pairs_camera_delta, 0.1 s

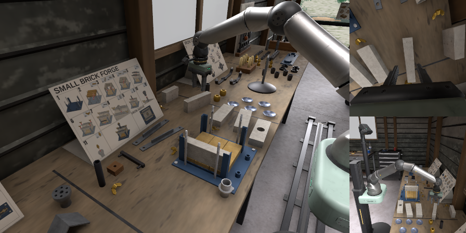R 118 -147 1084, 0 86 51, -64 -39 66, 50. Base. Camera 556, 0 -86 -52

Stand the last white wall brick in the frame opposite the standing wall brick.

position x=+0 y=+2 z=+14 rotation rx=+0.3 ry=-1.1 rz=-0.5
